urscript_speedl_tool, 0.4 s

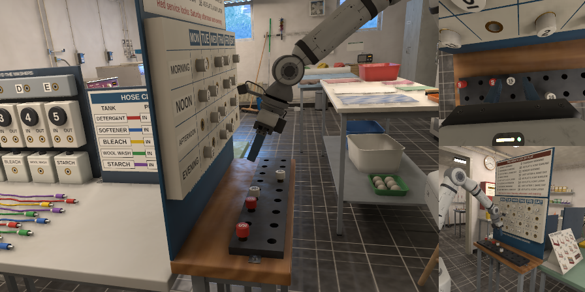R 70 258 778, -40 92 2, 23 8 97, 44. Camera 1249, -2 28 96, 100 7 0

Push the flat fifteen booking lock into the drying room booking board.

speedl(in_tool([-0.035, -0.017, 0.092, -0.11, -0.66, 0.00]), a=5)
rq_move(152)
